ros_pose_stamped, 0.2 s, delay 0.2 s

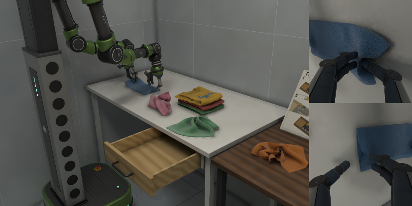R 503 -94 834, 5 39 -92, 0 92 39, 44, tips 0 -31 145, 12 30 146, -12 30 146. L 503 141 815, 4 -41 -91, 0 91 -41, 4, tips 0 8 141, 12 -13 146, -12 -12 145. Base. Camera -584 -1572 1479, 55 74 -38, 79 -61 -5
right_pose: {position: {x: 0.5026, y: -0.0940, z: 0.8336}, orientation: {x: 0.005, y: 0.980, z: 0.198, w: 0.024}}
right_gripper: {position: 0.0439}
right_thumb: {thumb_x: 0.0000, thumb_y: -0.0312, thumb_z: 0.1453}
right_index: {index_x: 0.0115, index_y: 0.0298, index_z: 0.1464}
right_middle: {middle_x: -0.0115, middle_y: 0.0297, middle_z: 0.1464}
left_pose: {position: {x: 0.5034, y: 0.1412, z: 0.8152}, orientation: {x: -0.004, y: 0.978, z: -0.208, w: 0.021}}
left_gripper: {position: 0.0036}
left_thumb: {thumb_x: 0.0000, thumb_y: 0.0081, thumb_z: 0.1413}
left_index: {index_x: 0.0115, index_y: -0.0128, index_z: 0.1460}
left_middle: {middle_x: -0.0115, middle_y: -0.0123, middle_z: 0.1455}
base: {forward: 0.0000, left: 0.0000, turn_left: 0.000}

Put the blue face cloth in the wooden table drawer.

right_pose: {position: {x: 0.5029, y: -0.0806, z: 0.8328}, orientation: {x: 0.005, y: 0.985, z: 0.173, w: 0.023}}
right_gripper: {position: 0.0441}
right_thumb: {thumb_x: 0.0000, thumb_y: -0.0314, thumb_z: 0.1453}
right_index: {index_x: 0.0115, index_y: 0.0299, index_z: 0.1463}
right_middle: {middle_x: -0.0115, middle_y: 0.0298, middle_z: 0.1463}
left_pose: {position: {x: 0.5033, y: 0.1405, z: 0.8148}, orientation: {x: -0.005, y: 0.972, z: -0.233, w: 0.020}}
left_gripper: {position: 0.0000}
left_thumb: {thumb_x: 0.0000, thumb_y: -0.0066, thumb_z: 0.1338}
left_index: {index_x: 0.0115, index_y: 0.0028, index_z: 0.1392}
left_middle: {middle_x: -0.0115, middle_y: 0.0030, middle_z: 0.1388}
base: {forward: -0.0001, left: -0.0001, turn_left: 0.000}
